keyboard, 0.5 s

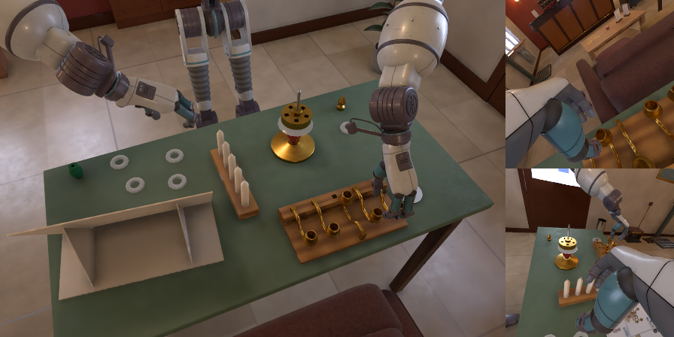R -211 680 702, 7 94 32, 98 -1 -19, 64, tips 22 16 153, 33 100 155, 9 100 154. L 332 805 524, -1 100 3, -34 -3 94, 44, tips 22 -26 153, 34 -90 155, 9 -91 154. Base. Camera 941, 0 79 62, 100 0 0

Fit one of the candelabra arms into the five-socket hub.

R> x1 L> f13 s1
